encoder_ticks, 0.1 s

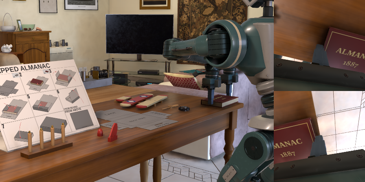R joints 86 48 -104 94 -95 74 -153, 482 -258 26, 0 -2 -100, 33 -94 2, 0. L joints 83 0 -101 80 85 -80 102, 417 -72 26, -1 3 -100, 34 -94 -3, 0. Torso joints 365. Base. Camera -1114 1332 445, 83 -53 -18, -54 -84 0
3032,2600,862,3120,973,2893,313,0,2993,2047,898,2963,3019,1141,3203,0,365,0,0,2048

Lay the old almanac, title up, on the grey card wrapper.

3048,2602,875,3135,995,2911,312,1,3009,2048,917,2971,3027,1134,3206,0,365,0,0,2048
